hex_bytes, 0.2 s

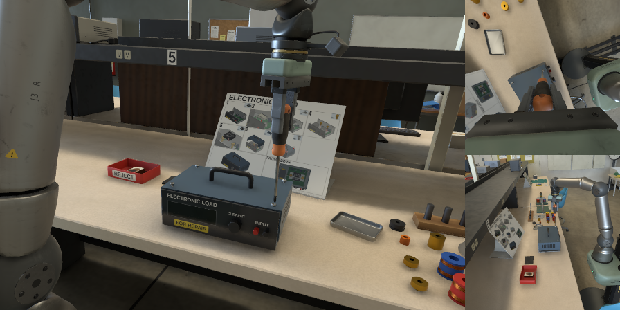R 103 117 577, 0 100 0, -59 0 -81, 31. Base. Camera 388, 2 30 95, 100 -6 0

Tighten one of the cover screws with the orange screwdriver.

8007FF8007EB7FB246CD0800800800
